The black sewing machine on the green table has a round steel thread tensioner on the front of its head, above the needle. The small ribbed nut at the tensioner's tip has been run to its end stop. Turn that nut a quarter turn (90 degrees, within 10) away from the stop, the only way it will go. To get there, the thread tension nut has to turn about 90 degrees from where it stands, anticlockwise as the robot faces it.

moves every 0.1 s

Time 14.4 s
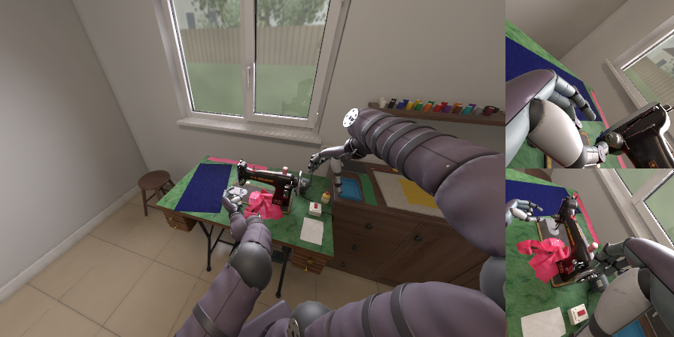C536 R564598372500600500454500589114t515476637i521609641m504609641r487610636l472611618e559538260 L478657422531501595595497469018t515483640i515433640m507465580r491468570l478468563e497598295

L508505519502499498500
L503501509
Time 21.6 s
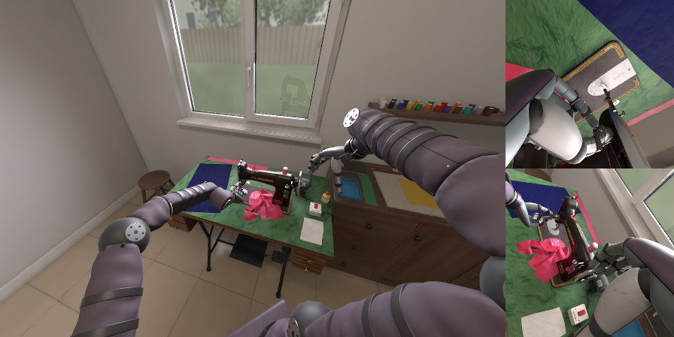C536 R564598371500600500454500589114t515476637i521609641m504609641r487610636l472611618e560538261 L480657431531500595494400502001t515470640i515445641m507462565r490463558l477465552e424592308

Lt500508500i500493499m500502506r500502505l500502504
Lt500505500i500494499m500503509r500502506l501503506
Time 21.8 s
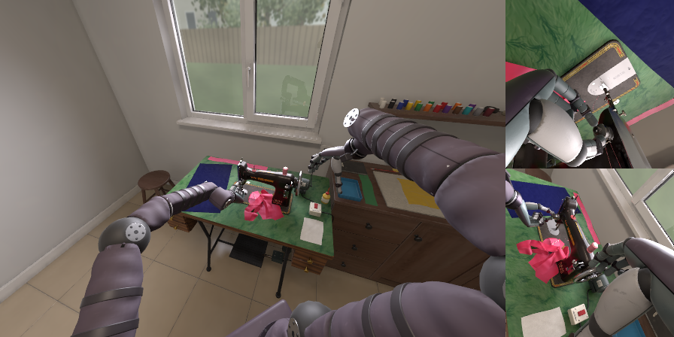C536 R564598371500600500454500589114t515476637i521609641m504609641r487610636l472611618e560538261 L481657431531500595494400502007t515475640i515442641m507463566r490464559l478465553e424592308

Lt500502500i500497500m500502510r501502506l501503507
L499499497m499500508r501502506l500501506
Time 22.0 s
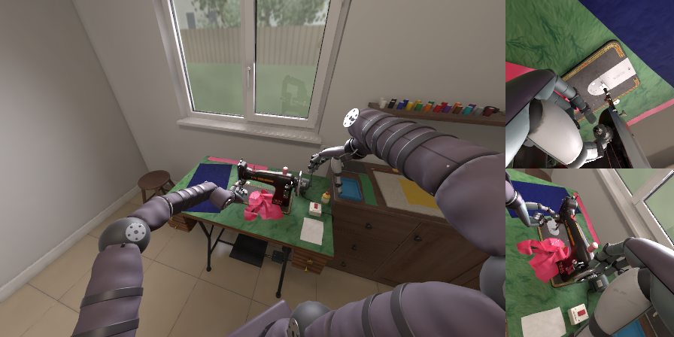C536 R564598371500600500454500589114t515476637i521609641m504609641r487610636l472611618e560538261 L481657431531500595494400502010t515477639i515439640m507465574r491466564l478468558e424592308

L497499493r501502506
L496499486l499500503
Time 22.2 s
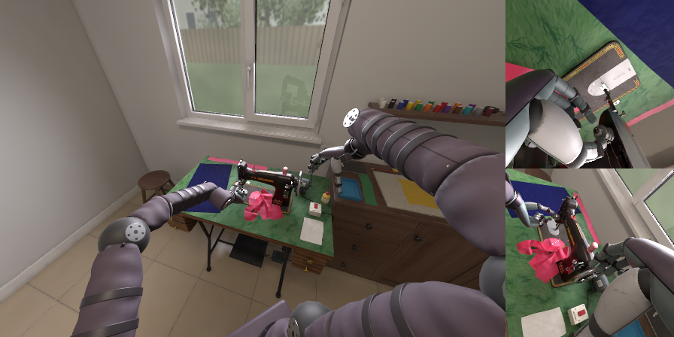C536 R564598372500600500454500589114t515476637i521609641m504609641r487610636l472611618e560538261 L480657430531500595494400502010t515477640i515439641m506465578r491467568l478468561e424591308

L492499474m500500502
L489500463r500500501
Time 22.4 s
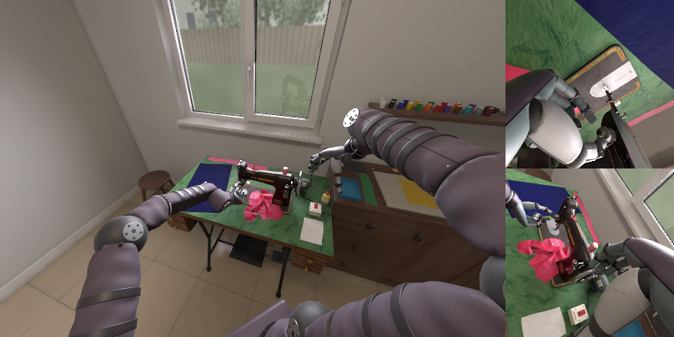C536 R564598371500600500454500589114t515476637i521609641m504609641r487610636l472611618e560538260 L479657427531500595494400502010t515477640i515439641m506465578r491468570l477468562e424587306

L486499454
L484500452e536446474
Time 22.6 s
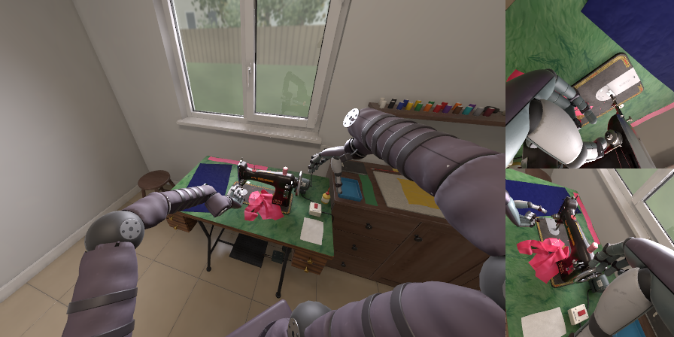C536 R564598371500600500454500589114t515476637i521609641m504609641r487610636l472611618e560538260 L478658420531500595494400501010t515477640i515439641m506465579r491468570l477468563e428578303

L485498458e533457477
L486498469e522471482
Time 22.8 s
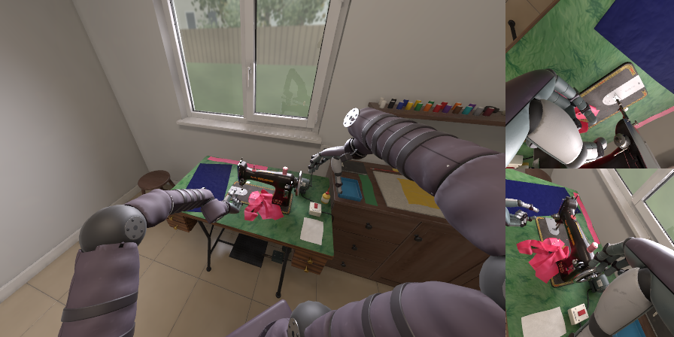C536 R566599368500600500455500589114t515476637i521609641m504609641r487610636l472611618e560539257 L477659410532500595494400502010t515477640i515439641m506465579r491468570l477468563e435571296

L491498481
hold
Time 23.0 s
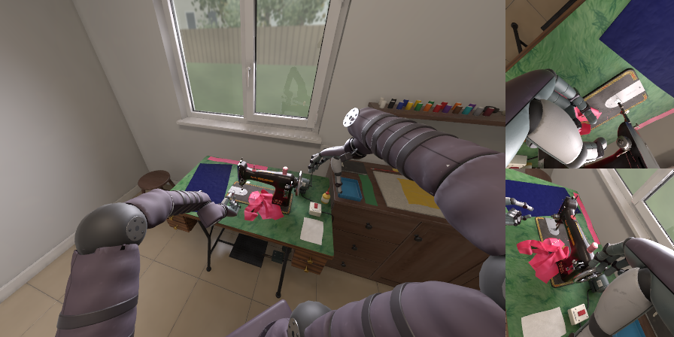C536 R566599368500600500455500589114t515476637i521609641m504609641r487610636l472611618e560539258 L475658407531500595494400502010t515477640i515439641m506465579r491468570l477468563e437568294

hold
hold
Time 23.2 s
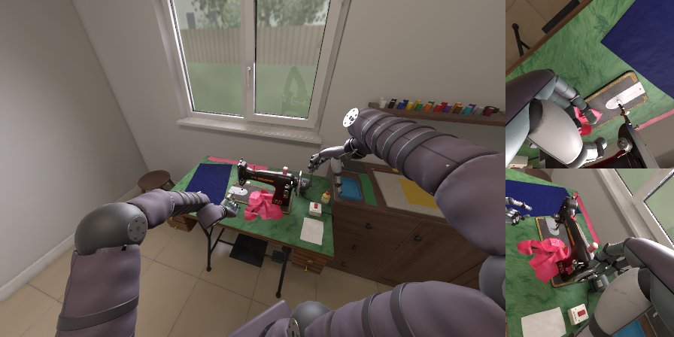C536 R566599368500600500455500589114t515476637i521609641m504609641r487610636l472611618e560539258 L474659406531500595494400502010t515477640i515439641m506465579r491468570l477468563e438567294

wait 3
L501499499
hold
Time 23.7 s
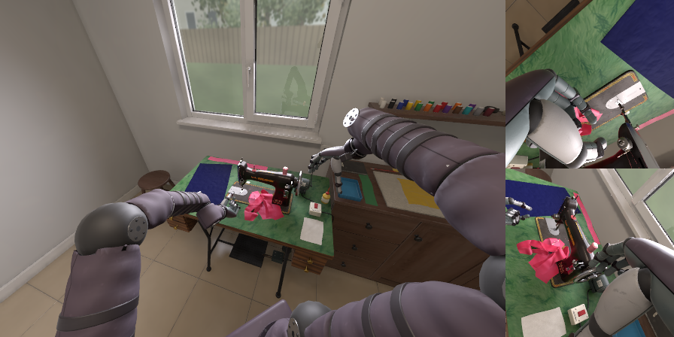C536 R566599368500600500455500589114t515476637i521609641m504609641r487610636l472611618e560539257 L475659406531500595494400502010t515477640i515439641m506465579r491468570l477468563e438567294

hold
hold
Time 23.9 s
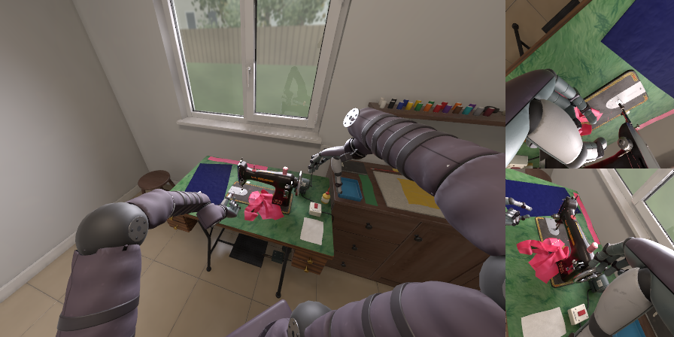C536 R566599368500600500455500589114t515476637i521609641m504609641r487610636l472611618e560539257 L475659406531500595494400502010t515477640i515439641m506465579r491468570l477468563e438567294

hold
hold
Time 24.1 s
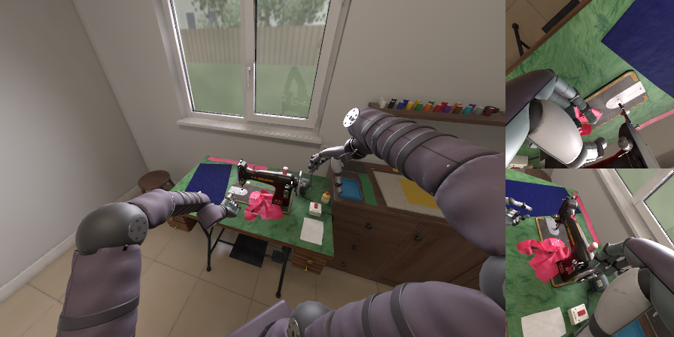C536 R566599368500600500455500589114t515476637i521609641m504609641r487610636l472611618e560539257 L475659406531500595494400502010t515477640i515439641m506465579r491468570l477468563e438567294

hold
hold
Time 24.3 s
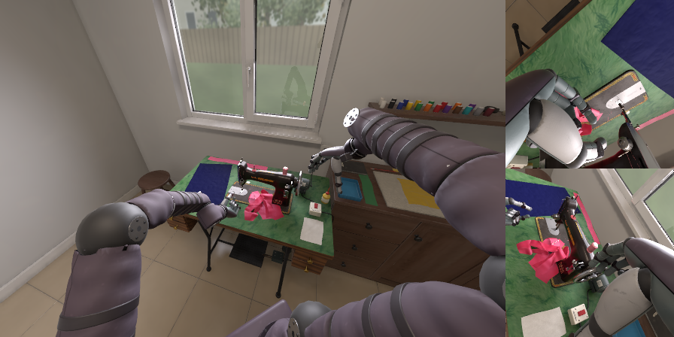C536 R566599368500600500455500589114t515476637i521609641m504609641r487610636l472611618e560539257 L475659406531500595494400502010t515477640i515439641m506465579r491468570l477468563e438567294

hold
hold
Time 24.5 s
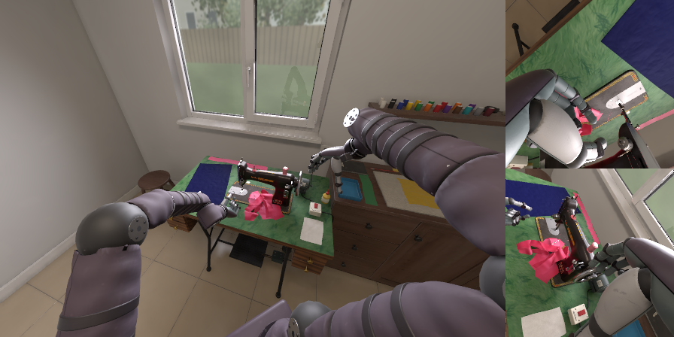C536 R566599368500600500455500589114t515476637i521609641m504609641r487610636l472611618e560539257 L475659406531500595494400502010t515477640i515439641m506465579r491468570l477468563e438567294

done
